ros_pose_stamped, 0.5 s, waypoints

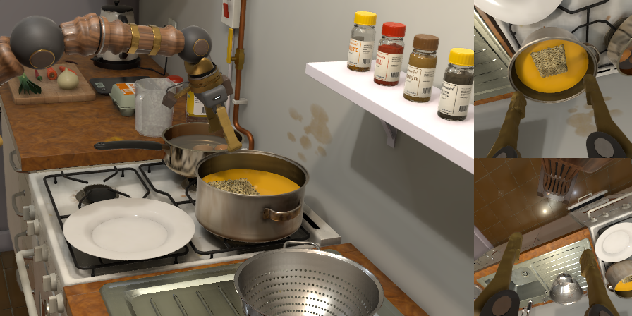R 364 30 1258, 0 0 -100, 0 100 0, 100. L 570 586 1128, 29 22 -93, -62 78 -1, 100. Camera 971 -755 1654, -25 89 -38, 95 29 7
right_pose: {position: {x: 0.3638, y: 0.0300, z: 1.2578}, orientation: {x: 0.000, y: -1.000, z: 0.002, w: 0.001}}
right_gripper: {position: 0.1000}
left_pose: {position: {x: 0.5700, y: 0.5856, z: 1.1282}, orientation: {x: -0.326, y: 0.928, z: 0.056, w: 0.174}}
left_gripper: {position: 0.1000}

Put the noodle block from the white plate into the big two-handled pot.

right_pose: {position: {x: 0.3637, y: 0.0303, z: 1.2588}, orientation: {x: 0.000, y: -1.000, z: 0.001, w: 0.000}}
left_pose: {position: {x: 0.5402, y: 0.5668, z: 1.1549}, orientation: {x: -0.327, y: 0.928, z: 0.054, w: 0.171}}
